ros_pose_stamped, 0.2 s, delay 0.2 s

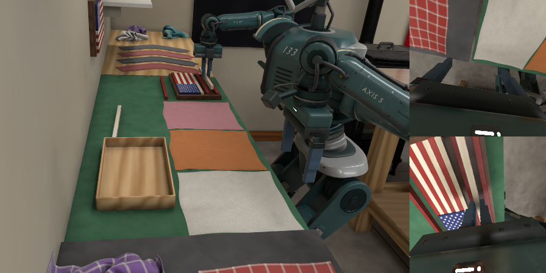R 236 -505 63, 0 0 -100, -100 -3 0, 11. L 219 420 172, 0 0 -100, 0 -100 0, 110. Base. Camera 538 1061 535, -18 -89 -43, -98 16 8
right_pose: {position: {x: 0.2355, y: -0.5048, z: 0.0634}, orientation: {x: 0.717, y: -0.697, z: 0.000, w: 0.000}}
right_gripper: {position: 0.0107}
left_pose: {position: {x: 0.2190, y: 0.4203, z: 0.1724}, orientation: {x: 1.000, y: 0.000, z: 0.002, w: 0.002}}
left_gripper: {position: 0.1100}
base: {forward: 0.0000, left: 0.0000, turn_left: 0.000}

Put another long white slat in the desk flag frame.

right_pose: {position: {x: 0.2344, y: -0.5059, z: 0.0559}, orientation: {x: 0.717, y: -0.697, z: 0.000, w: 0.001}}
right_gripper: {position: 0.0083}
